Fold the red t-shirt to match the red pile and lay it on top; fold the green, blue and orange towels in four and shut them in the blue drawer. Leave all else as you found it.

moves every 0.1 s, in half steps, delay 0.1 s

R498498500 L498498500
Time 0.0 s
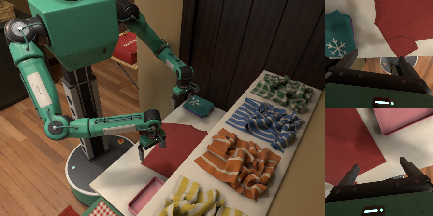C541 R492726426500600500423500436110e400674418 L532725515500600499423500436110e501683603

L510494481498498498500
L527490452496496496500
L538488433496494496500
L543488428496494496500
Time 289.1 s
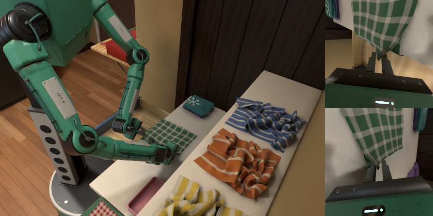C541 R523752448545568557543427554016e430658387 L475752487543572554455569443016e469655528

R478482476493500505500e510468457 L478484476493500505500
R474478474489500507504 L477476472489500507504
R476472474485502511500 L476472474485502511500
R474466475483504514500e542428454 L478468476483506512500e527480517
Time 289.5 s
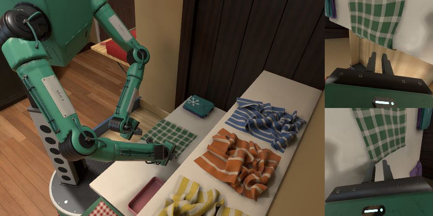C541 R519748442542575551547434559020e435647375 L470747480539579548451562439016e471654529

R472466479482510516515e517450463 L483468484485510513519
R465472491486518519500e486488475 L489476505491518507500
R462474498486524517500e467512483 L496480522498524502500
R462474498486528517500 L497482528500526502500
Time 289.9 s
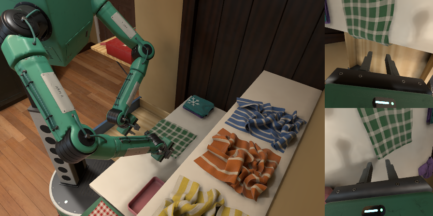C541 R512742439537585537562448559035e433642368 L468742480539584538439554442035e477649534

R462474500486528517500 L500482526498528502500
R462478498487528515500 L501484528500528502500
R462478500487528515500 L501484528500526500500
R460476500488528517500 L500482526500526500500
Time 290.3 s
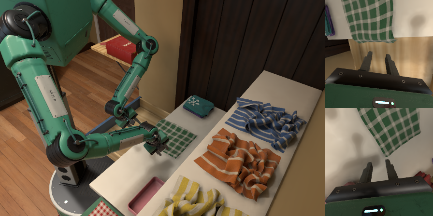C541 R503737438532592521579461548035e428644367 L468738486545585528428553456035e483645541

R461478508491528513515 L501486530500528500515
R457488526494530501500 L511494537500530496500e516486542
R454496542499532494500 L518502544501532494500e507496555
R451500550501532492500 L520504546501532494500e502498562
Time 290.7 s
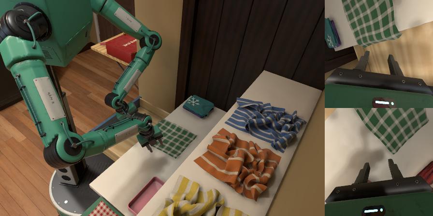C541 R494734443533594510589466530050e424649369 L470737493552584517421555473050e486642550

R451500550501532490500 L522504546501532492500e502496564
R454500546501532490500 L522506546501532492500e500496564
R454500546501532490500 L520506544501532492500e498494566
R454500544501532490500 L520504542501532492500e496492566
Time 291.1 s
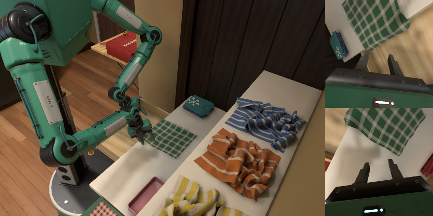C541 R484734453541591502591459507050e416659376 L475738503559580503420560494050e486641564

R452500546501532492500 L520504542501532492500e493490570
R452500544501532492500 L520504542501532492500e493488570
R458506546499530488520 L520508540499532492520e490488567
R474520546496526484500 L525516530497530490500e484496559
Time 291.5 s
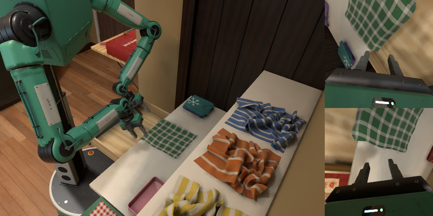C541 R474735463547588491587452485054e408668387 L480740512563577488425564513056e484639579

R488532545494524479500 L530524523495530489500e479502552
R492536545492522479500 L530528519495528489500e475504548
R492536547490520479500 L528528519495528489500e474506544
R490536545490520479500 L526526519495528489500e474506542
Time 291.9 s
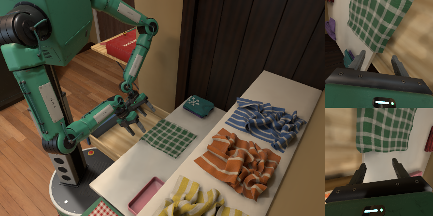C541 R473743474557579477575439474070e405676404 L487746517565571471435571527070e479639590

R488536543492522479500 L526526519493530489500e472506540
R490536545492522479500 L529526517493530489500e473508536
R490536545492520479500 L526526519495528489500e471510531
R490534545492520479500 L526524519495528489500e472512525
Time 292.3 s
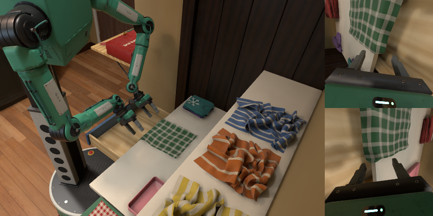C541 R471751484564567462559426468070e403680425 L493752521562564454448577536070e473641598

R489528537494518481500 L523522516495524489500e476512520
R492514519497510490500 L509512509498514496500e487508509
Le498502502
L498496496500500500500
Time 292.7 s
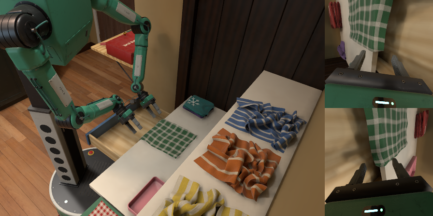C541 R470755489566560454549420466070e403679437 L497756524558560446455580541070e470643601

hold
hold
L498498500
R498500498 L498498498
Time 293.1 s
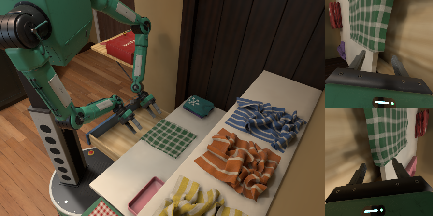C541 R470755489566560455549420466070e403680437 L497756523559560446455580540070e470643601

hold
hold
hold
hold
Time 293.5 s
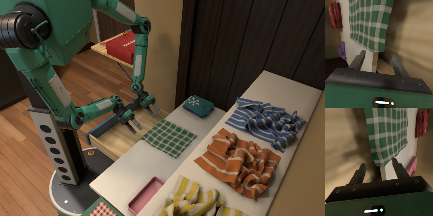C541 R470755489566560455549420466070e403680437 L497756523559560446455580540070e470643601

R509512489498500498504 L502506480498498496504
R520526480495500493500 L506514460495496493500
R528528475 L516518459494496495500
R533520473498500496500 L529518469496498496500
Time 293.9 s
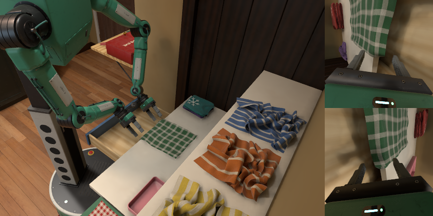C541 R474760485568557453547418468074e405679439 L499758517562557445457582537074e469648595

R535514469498500496500 L533514473498500496500
R535508469498500496500 L528508477498500496500e509510469
R526502476498500498497 L520502482498500498497
R513496485500500500496 L513496487
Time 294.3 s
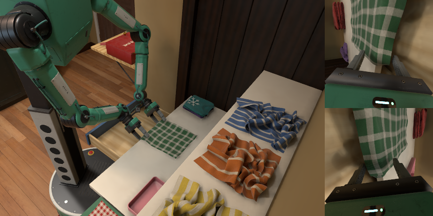C541 R481762479569554452545416469071e409678438 L505761512563554444459584536071e470650589

R503490494 L504488496
R494484501500500500492 L494484501500500500491
R485482509 L489484505
R481482510500500500488 L489486505500500500488
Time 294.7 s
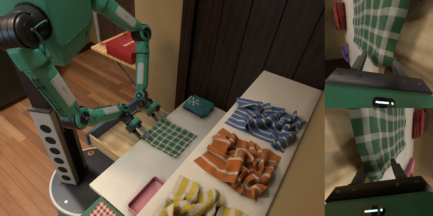C541 R481760479569555452545416469062e408679436 L505758512563554444459584535062e470649591

R481482510 L487486507
R485484509500500498486 L487486509500500500486
R489488505 L489488505
R494490503500500500488 L494488501500500498490
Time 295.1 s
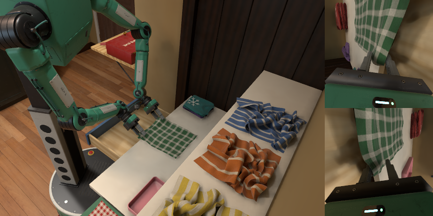C541 R478756482569554453545416469036e406679435 L503756513563555444458584535036e470647594

R496492500 L498492502500500498488
R498496498500500500492 L498496500500500500490
R498500500 L498498500
R496502500 L496500500
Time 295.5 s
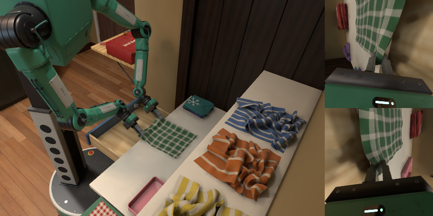C541 R477756482569555452545416469016e406679435 L503755514563554444459584535016e470647594

R496500500
L498500500
hold
hold
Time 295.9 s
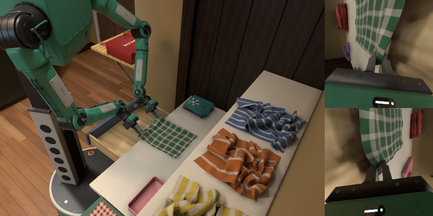C541 R477756482569555452545416469016e406679435 L503756514563554444459584535016e470647594

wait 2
R496498502498500498500 L492494503498500496500
R494496503498500496496 L487490505497500494496
R492496503 L489494505496500496500
R494498501500500500494 L492498503496500496493
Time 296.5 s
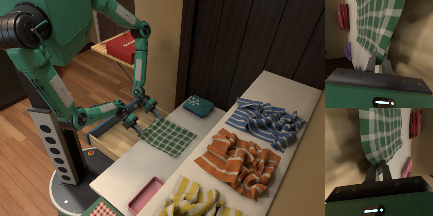C541 R476756482570553452543415470012e405679436 L501755515564552444461586534013e469647596

R496500500500500500494 L494500501498500498493
R496502500 L496502502500500500495
L498500500500500500495
hold
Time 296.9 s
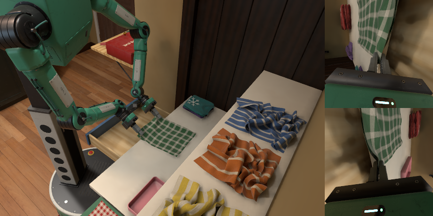C541 R476756483570553452544415470003e405679436 L500755516565550443462586533005e468648596

R498498498
hold
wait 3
R501470492507498511500 L505472492509498509500e523470508
R501440484514498521500 L509444485518498520500e547440516
